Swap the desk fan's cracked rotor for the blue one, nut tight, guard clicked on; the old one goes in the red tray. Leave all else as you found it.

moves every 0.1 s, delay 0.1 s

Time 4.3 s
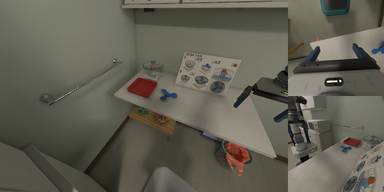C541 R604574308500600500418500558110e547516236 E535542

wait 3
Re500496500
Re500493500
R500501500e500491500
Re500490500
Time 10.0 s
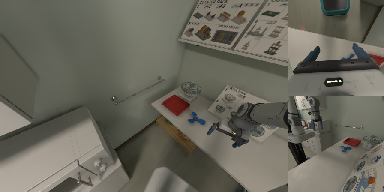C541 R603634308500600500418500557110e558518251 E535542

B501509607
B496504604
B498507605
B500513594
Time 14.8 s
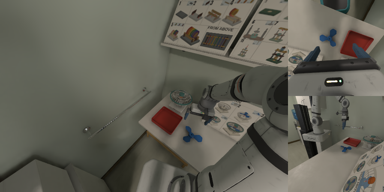C543 R563633346500600500402500520110e545517275 E511544

E372508
E397506
E433504
hold
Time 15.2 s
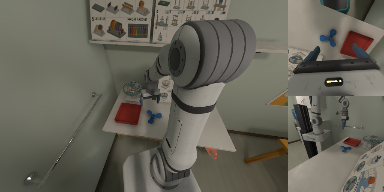C545 R496632363500600500405500468110e516517293 E481545

hold
hold
hold
hold
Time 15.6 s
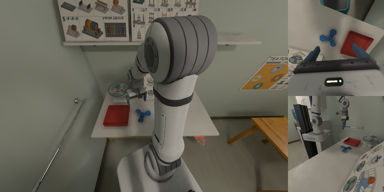C545 R485632363500600500408500460110e511516295 E476546

hold
R492501512
R483503524
R475506535
R471506540
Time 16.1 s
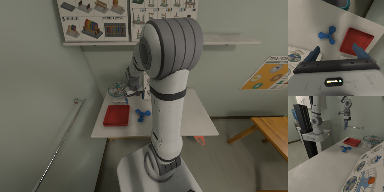C545 R479633372500600500408500460110e507519303 E476546

R470505542
R469506543
R469506543
R469506543
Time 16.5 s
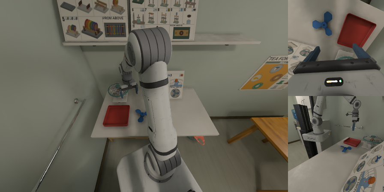C545 R466636390500600499408500460110e498526320 E476546

R470506542
R470506542
R469505542
R469505543501500500500
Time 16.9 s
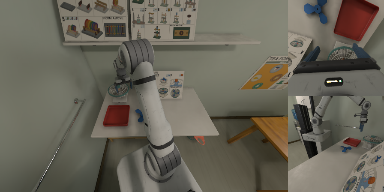C545 R454638408500600499408500460110e489537334 E476546

R470506543
R470506542
R470506541
R471505540
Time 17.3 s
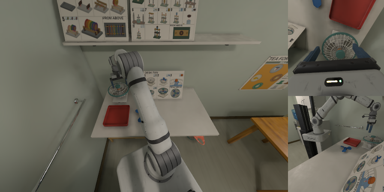C545 R441640426500600500408500460110e481554348 E476546

R475505535
R480504528
R487502518
R492501511
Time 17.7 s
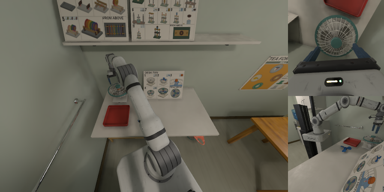C545 R432642438500600500408500460110e475571357 E476546

R496500506
R499500502
hold
hold
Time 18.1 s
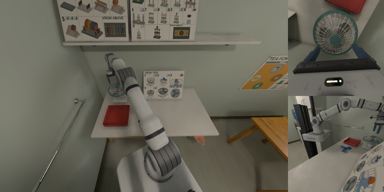C545 R431642440500600500408500460110e474574358 E476546

hold
hold
R502513497500500500460
R504525494500500500460
R504530495500500500460
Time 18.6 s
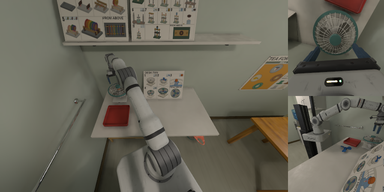C545 R432646439500600500408500460103e474573358 E476546

R502526498
R501519499
R500511500
hold
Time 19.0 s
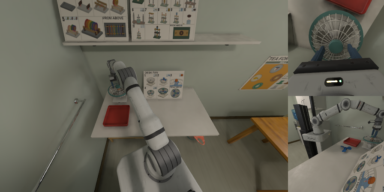C545 R433656438500600500408500460068e474575358 E476546

R500500500
R500499500500500500460
R500500500500500500460
R500500500500500500460
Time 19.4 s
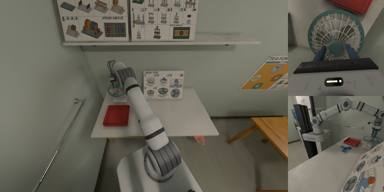C545 R433656438500600500408500460065e474575359 E476546

R500500499500500500460
R501499499500500500460
R500499499500500500490
R500499499500500500490
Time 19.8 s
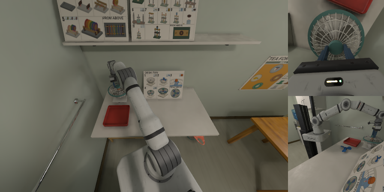C545 R433656438500600500408500460048e474575358 E476546

R500499499500500500490
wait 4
R500496499
R500493499
R500485499
R500481500
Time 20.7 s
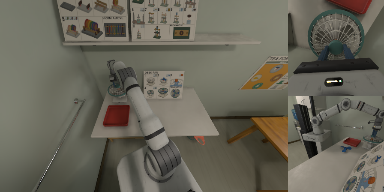C545 R432653438500600500408500460047e474574358 E476546

R500477500
R501477500
R501483500
hold
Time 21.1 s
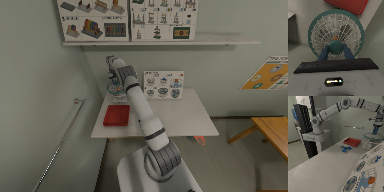C545 R433645438500600500408500460047e475571357 E476546

hold
hold
R511495492
R524491485
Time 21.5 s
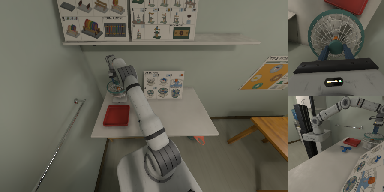C545 R434645437500600500408500460047e476569356 E476546

R537492477
R543500472
R545506470
R546507470
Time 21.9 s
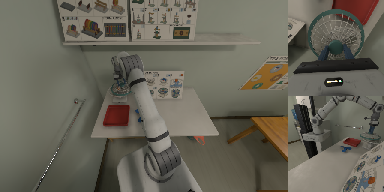C545 R451644426500600501408500460047e486551347 E476546

R547509471
R546510471
R546510471
R546510471
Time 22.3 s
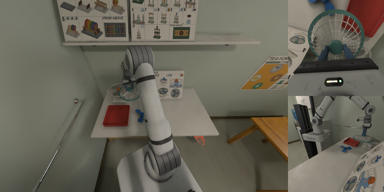C545 R470649414500600501408500460047e496540340 E476546

R546511471
R546511471
R545511471
R545510471
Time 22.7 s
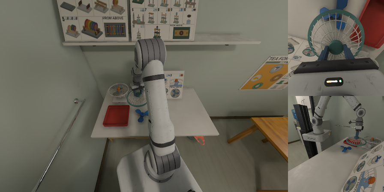C545 R490654402500600501408500460047e505533334 E476546

R546511471
R546511471
R546511471
R545510471
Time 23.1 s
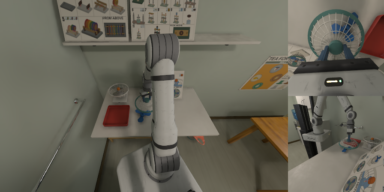C545 R509659389500600501408500460047e513529329 E476546

R545511470
R545511471
R546512471
R546513471
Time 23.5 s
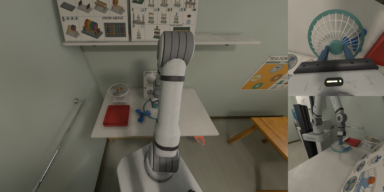C545 R528664377500600501408500460047e523528326 E476546

R545514472
R544516472
R543519473
R541523474
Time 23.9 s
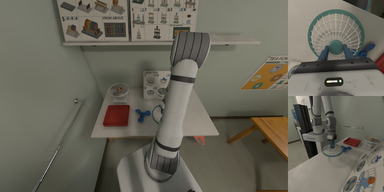C545 R547671365500600501408500460047e534529326 E476546

R532527480
R521529486499500500500
R510524494
R504518499
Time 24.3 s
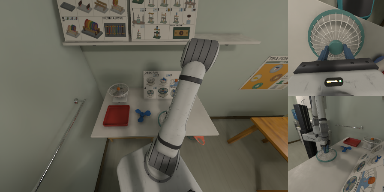C545 R556682358499600500408499460047e544535332 E476546

R501512500
R500508500
R500504500
hold
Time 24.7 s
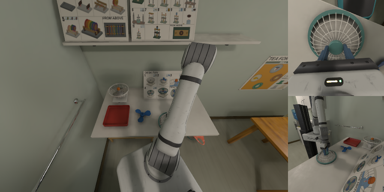C545 R557686358500600500408500460047e545538335 E476546

hold
R500502500
R499504500
hold
